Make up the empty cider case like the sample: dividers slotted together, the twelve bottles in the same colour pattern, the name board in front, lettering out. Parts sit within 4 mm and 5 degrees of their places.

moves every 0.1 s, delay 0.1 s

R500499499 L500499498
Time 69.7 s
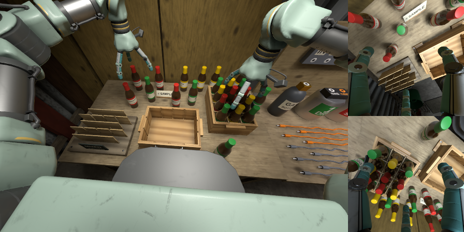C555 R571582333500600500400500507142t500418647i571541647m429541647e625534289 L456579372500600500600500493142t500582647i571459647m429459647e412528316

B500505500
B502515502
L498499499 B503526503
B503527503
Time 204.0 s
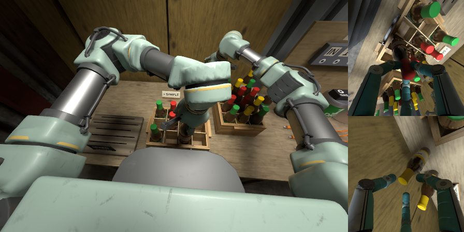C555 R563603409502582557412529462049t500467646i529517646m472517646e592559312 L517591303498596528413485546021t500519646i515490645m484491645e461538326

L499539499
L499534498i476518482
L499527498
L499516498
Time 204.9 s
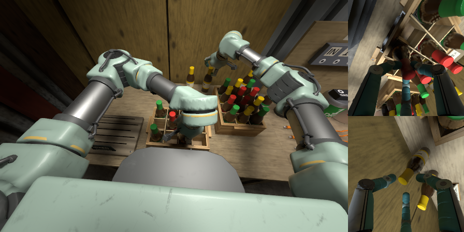C555 R563603409502582557412529462049t500467646i529517646m472517646e592559312 L517607303498596528413485546021t500519646i515490645m484491645e461551326

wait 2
R499507504 L500498497
R500516509 L500499496
R500523514 L500500496t499470481i477518483m527526475
R499522514 L500500497
R499514510501499500500 L499500498
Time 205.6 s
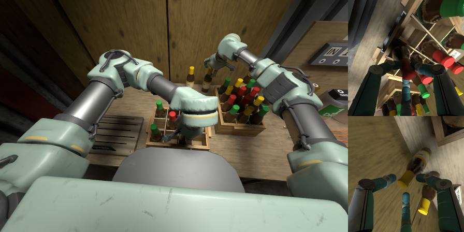C555 R563607412502582557412529462049t500467646i529517646m472517646e589560313 L517607303498596528413485546021t500519646i515490645m484491645e461551326

L499500498
hold
hold
hold
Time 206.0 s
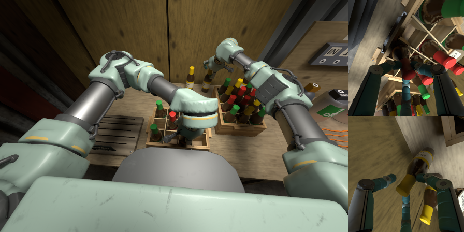C555 R563611415501582557412529461049t500467646i529517646m472517646e585562313 L517608302498596528412485546021t500519646i516490645m484491645e462552326

hold
hold
Lt499470481i478518484m526526475
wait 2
Rt500507500i493496500m506496500 L499504499t500484492i488510493m516512490
Rt500511500i490494500m509494500 L499507499t500499500i499500500m501500500
Rt500511500i490494500m509494500 L499503499t500501500i501499500m499499500
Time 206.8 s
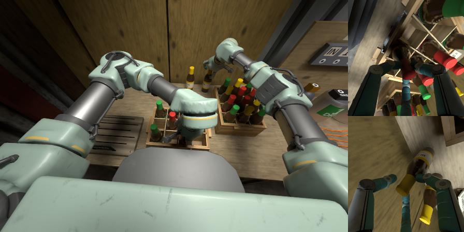C555 R563611415501582558413529461043t500471646i526515646m474515646e585562314 L517608303498596528412485546022t500520646i516491645m484491645e461552326

R499499498t500505500i496497500m504498500 L498496498t500502500i503498500m498499500
Rt500501499i495497497m503498498 L499485496t500503499i504498500m498499499
Rt500501498m503498497 L499475493t500507499i508496500m494496500
Rt500506498i492495497m508496497 L499468490t500510500i510495501m489494501
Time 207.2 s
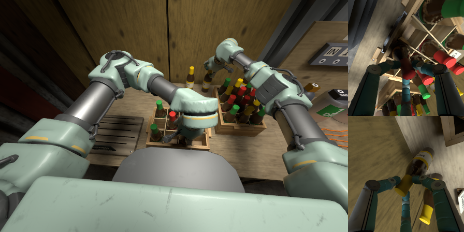C555 R563611415501582557413529461029t500477646i520512646m480511646e585562314 L517607302498596528412485546029t500523646i519488645m481489645e461552326

Rt500507498i491495498m508496498 L498465488t500508500m489494501
Rt500508498i490495497m509496498 L491465490499502500500t500505501m494497501
Rt500508497i489494495m510495496 L480467493497503500500m499499501
Rt500509497i488493495m511494495 L461476501495506501500m501500500
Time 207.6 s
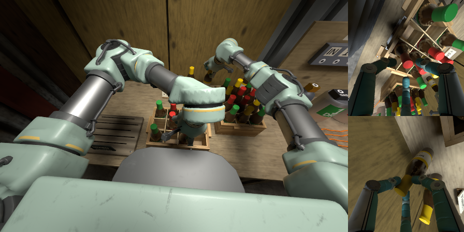C555 R563611415501582557413529461027t500479646i520511646m481511646e585562314 L516596299498596528413485547050t500533646i527484646m471483646e463544326

R498495498i487493494m512493494 L444486508493508501500i501500500
R498482495499500500500t500510496i486492494m513492494 L433494515492510502500
R498466491498500500500t500511495i486492493m514491493 L430498519491511502500
R498445485496500500500i485492493m514490493 L429499521491511502500
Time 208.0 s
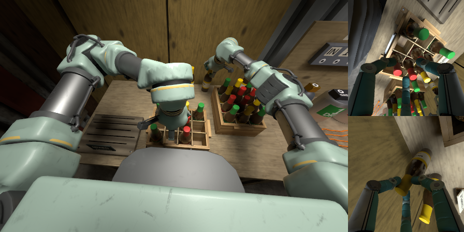C555 R563610414501583556413528461025t500480646i518510646m483512646e585562313 L500592302500598520418488555050t500533647i528484646m472483646e445542326

R499431479494500500500t500513494m513488492 L429499520491511501500
R500423474492500500500t500514493m513487491 L428499516492510501500
R499422473490500501500t500515493m515486490 L428500511492510501500
R498422472490500501500t500515492i488493493m516485489 L428500507492510501500
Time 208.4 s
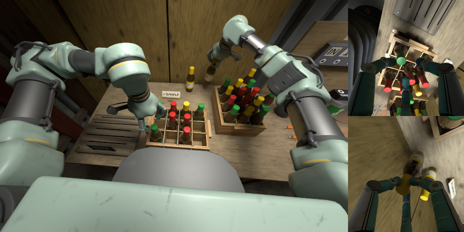C555 R563590408501586551412525459022t500480646i515509644m483511646e589552313 L477592308500599510425493566050t500533647i528484646m472483646e414543319

R497425470490501500500t500516492i487492493m516484489 L430501504492510501500
R495428465491502500500t500517491i486492492m517483487 L439501504493509500500
R492433458491503500500t500518491i485491492m518482487e499455493 L451501504495508500500
R488442449492505501500i484491491m519482486e508459489 L469500503
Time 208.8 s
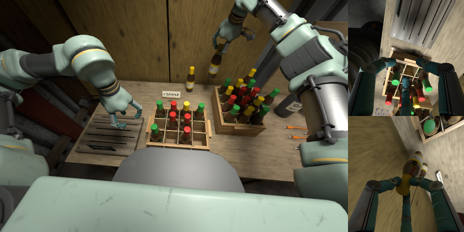C555 R563568399501591541412521458021t500480646i514508644m483511646e589538313 L456593310501600502432499574050t500533647i528484646m472483646e389544303

R485453440494507501500t500519490m520481485e516464487
R482466433495509501500t500520489i483490490m521480484e523468482
R479478429497510500500e525472480 L501498499
R477488427498511500500t500522488i482489489m522479482e522471480
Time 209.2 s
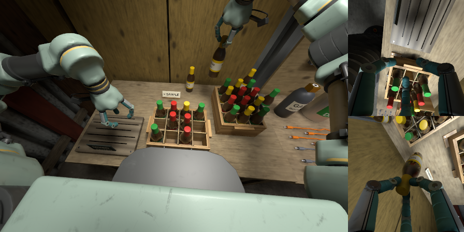C555 R557554381503593536409517463021t500480646i513508644m483510646e594526309 L450593311501600500435501576050t500533647i528484646m472483646e382544296

R475495425498512500500t500523487i481489488m523478481
R474498425498512500500i481488487m524478480
R474499425499513501500t500524486i480488487m525477479
R474499425499512501500t500525485i480487486m526477478
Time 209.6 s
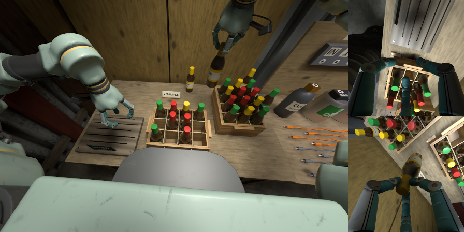C555 R549552359508594534405517474021t500480646i513508644m483510646e601516302 L450593311501600500435500576050t500533647i528484646m472483646e382544296

R474500425499513501500t500526484i479487486m527476477
R475503426499512500500t499527484i479486485m527476476
R476509429499512500500t499527483i478486485m528475475
R479523438499510500500t499528482i478486484m529475473
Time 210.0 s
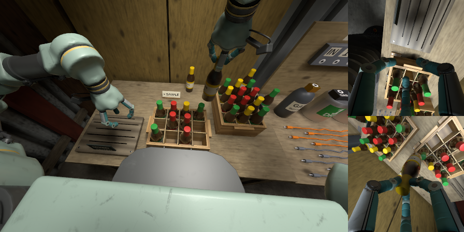C555 R541553336512594533402517487020t500480645i513508644m483510645e601504296 L450593311501600500435500576050t500533647i528484646m472483646e382544297

R483536449499509500500t499529481i477485483m530474472e485497507
R489547466e488514516
R494551480t499528483
R498545491
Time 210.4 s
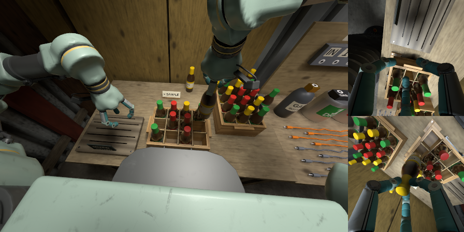C555 R536564321515594531402517496020t500481645i513508644m483510645e597500296 L451593312501600500435500576050t500533647i528484646m472483646e382544297

R499536495t499528483i478485484m530473471
R500520497
R500509497
Rt499528483i479486485
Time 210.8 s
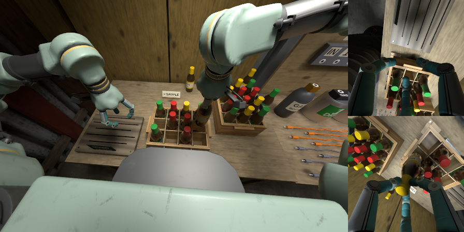C555 R535576319515594530402517496020t500481645i513508644m483510645e595507301 L450593311501600500435500576050t500533647i528484646m472483646e382543297

hold
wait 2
Rt499528482i480486486
hold
R502498499 L502499498
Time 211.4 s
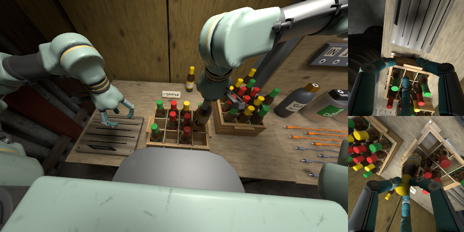C555 R536577319515594530402517496020t500481645i513508644m483510645e595508301 L450593311501600500435500576050t500533647i528484646m472483646e382543297

R503498499t499528482i481487487m530472470
L503499499
L502498499
hold
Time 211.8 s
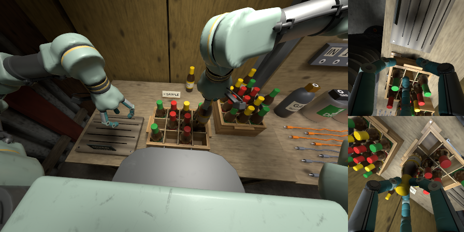C555 R536577320515594530402517496020t500480645i513508644m483510645e596508301 L451593311501600500435500576050t500533647i528484646m472483646e383544297

hold
Rt499528482i482487488
R500498498
R498502496498500501500
R497506495497500502500t499529482i483488489m530471469
R497508496
R499507497
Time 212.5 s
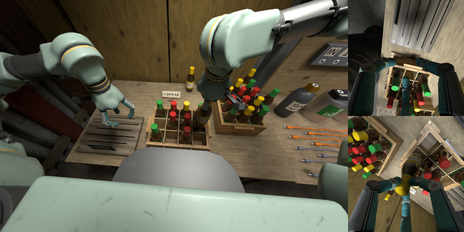C555 R536578319514595529401516496020t500480645i513508644m483510645e596509302 L451593311501600500435500576050t500533647i528484646m472483646e383543297

R500506498t499529482i484488490m529472470
R501506498
R501508498500500500500
R501512498
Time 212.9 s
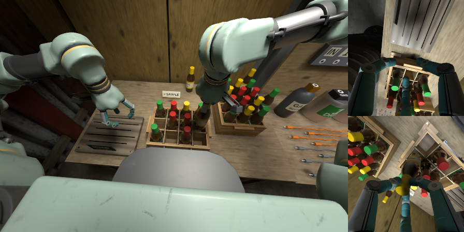C555 R535581319514595528401515496020t500480645i513508644m483510645e596511303 L451593311501600500435500576050t500533647i528484646m472483646e383543297

R500518498t499529482m529471470
R500525499t499529482i485489491
R500532499t499529482
R501537498t499529482e499537514
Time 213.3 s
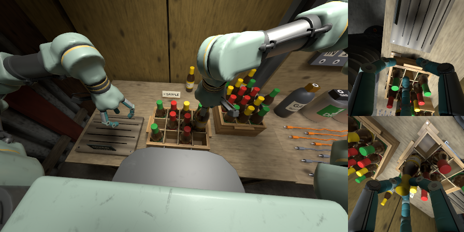C555 R535587319514595527401515496020t500480645i513508645m483509645e595515305 L451593311501600500435500576050t500533647i528484646m472483646e383543297

R501540498t499529482e499539513
R501539498t499529482
R501533498t499529481i486489491
R500524498t499529481
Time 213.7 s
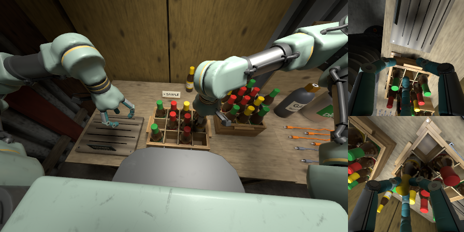C555 R535600319514595527401515496020t500480645i513508645m483509645e595526309 L451593311501600500435500576050t500533647i528484646m472483646e383544297

R500513498t499529481
Rt499529482
Rt498529482i486489492
Rt498529482
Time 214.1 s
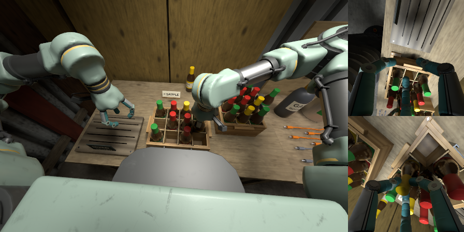C555 R535606319514595527401515496020t500480645i513508645m483509645e594532310 L451593311501600500435500576050t500533647i528484646m472483646e383543297

Rt498529482i487489492
Rt498529482
Rt498529482
Rt498529482
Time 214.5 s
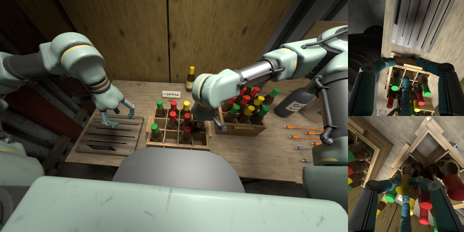C555 R535606319514595527401515496020t500480645i514508645m483509645e594532310 L451593311501600500435500576050t500533647i528484646m472483646e383543297

Rt498529482
Rt498529481
Rt498529481
Rt498529481
Rt498529481i488489492
Rt498529481
Rt498529481m530471469
R500499498t498529481
Rt498529481
R500500497t498529481i488490493m529471470
R500500498t498530481
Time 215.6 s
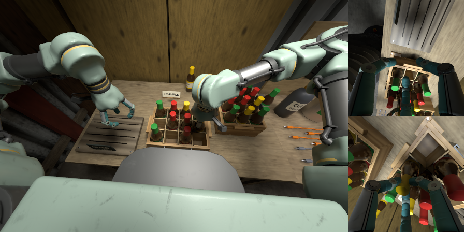C555 R535607319514595527401515496020t500480645i514507645m483509645e594532311 L451593311501600500435500576050t500533647i528484646m472483646e383543297

Rt498530481
Rt498529481
R501498498t498529481
Rt498530481i489490493
Rt498530481
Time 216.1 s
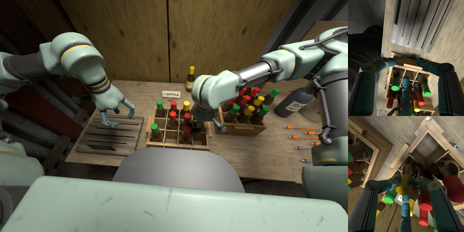C555 R535607318514595527401515496020t500480645i514507645m483509645e594532311 L451593311501600500435500576050t500533647i528484646m472483646e383543297

Rt498530481
Rt498530481
Rt498530481
Rt498530481
Rt498530481
Rt498530481
Rt498530481
Rt498530481
Rt498530481
R500500499t499520489i493493496m523480482
R500504499t500505498i498498499m505494497
R500506499t500499500i501500500m499500500
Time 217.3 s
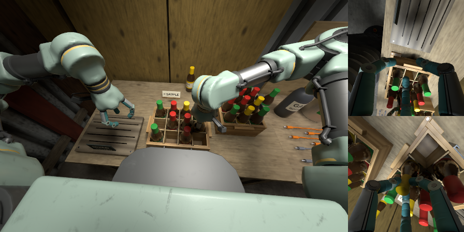C555 R535607318514595527401515496020t500480645i514507645m483510645e594532311 L451593311501600500435500576050t500533647i528484646m472483646e383543297

R501501498t500498500i502502500m498501500
R501493497t500498500i504502501m498502500
R499482494t500496500i507504501m496502500
R498472492t500489500i511507501m491505500 L501499499
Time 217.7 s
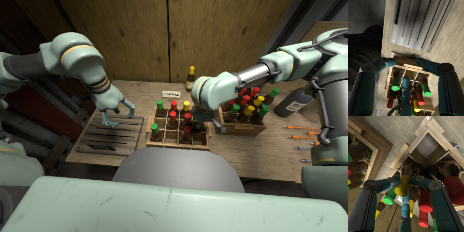C555 R535608319514595528401515496027t500476646i516508645m480511646e594533311 L451593311501600500435500576050t500533647i528484646m472483646e383543297

R496467489t500488500i510507501m491505501
R498465490t500492501i508505501e500473493
R505465494498499500500t500500501m497502501
R518468502497496500500
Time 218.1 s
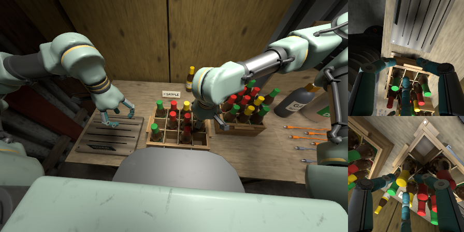C555 R534599316514595528401515496049t500464646i526515646m472516646e593524309 L451593311501600500435500576050t500533647i528484646m472483646e383543297

R536477515495493500500
R551486526495490500500
R561493533494488500500
R565495535494487500500
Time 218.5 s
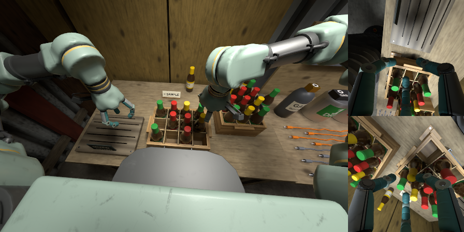C555 R542591319512596524402515489050t500467647i528516647m471517647e604522303 L451593312501600500435500576050t500533647i528484646m472483646e383544297

R565495536493487500500
R565494536494487500500
R564495536494487500500
R565496536494487500500
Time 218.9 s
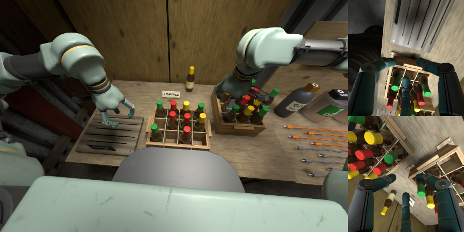C555 R562590331508598518404513475050t500467647i528516647m471517647e621531292 L451593311501600500435500576050t500533647i528484646m472483646e382544297

R564496536494487500500
R565497536494487500500
R564497536494487501500
R564498536494487501500
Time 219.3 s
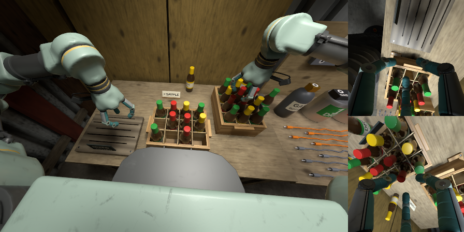C555 R582589343506599512409510461050t500467647i528516647m471517647e628536286 L451593311501600500435500576050t500533647i528484646m472483646e382544297

R564498536495487501500
R564499536495486501500
R563499536495486501500
R560499534495487501500
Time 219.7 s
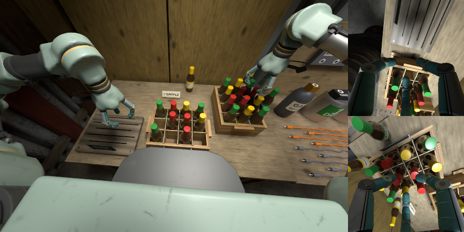C555 R603588354502600506415505447050t500467647i528516647m471517647e628540286 L451593311501600500435500576050t500533647i528484646m472483646e382544297

R551499529496489501500
R538499522497492501500
R522498512
hold
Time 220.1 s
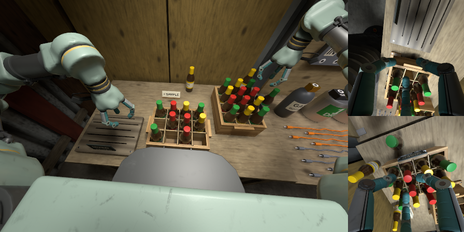C555 R620589364499600500422500437050t500467647i528516647m471517647e621541294 L451593311501600500435500576050t500533647i528484646m472483646e382543297

hold
R500498499
hold
hold
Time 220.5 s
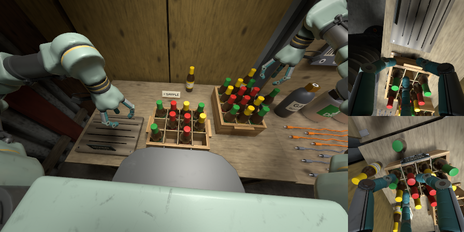C555 R623589366500600500424500435050t500467647i528516647m471517647e618541296 L451593311501600500435500576050t500533647i528484646m472483646e382543297

hold
B500494500
B501481500
B501466500
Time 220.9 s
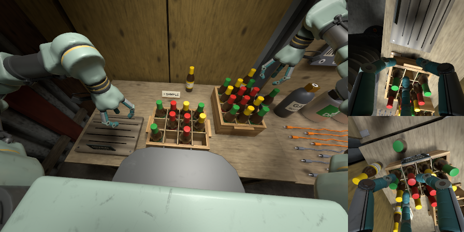C555 R623588366500600500424500436050t500467647i528516647m471517647e619541296 L451593311501600500435501576050t500533647i528484646m472483646e383543297

B502456501
B502454500
B502462500
B500478500
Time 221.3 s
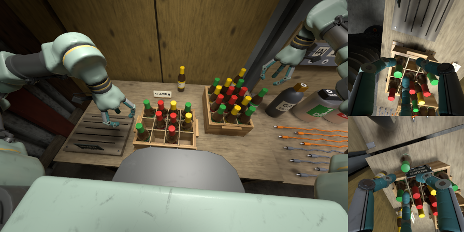C555 R623589366499600500423499436050t500467647i528516647m471517647e615542296 L451592311500600500435500576050t500533647i528484646m472483646e380543298

R489494499500499499500
hold
hold
hold
